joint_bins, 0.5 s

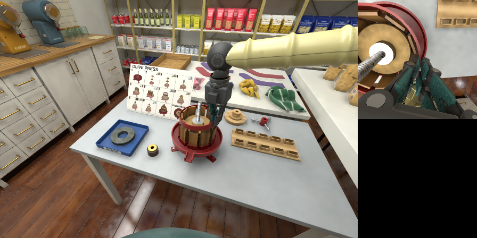R joints 126 32 68 115 -61 -83 -81, 600 -46 979, -5 -9 -99, -42 -90 11, 7. Torso joints 495. Head 11 40. Camera 134 15 1353, 75 14 -64, 19 -98 0

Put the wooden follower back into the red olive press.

128 128 128 128 128 127 128 54 128 128 128
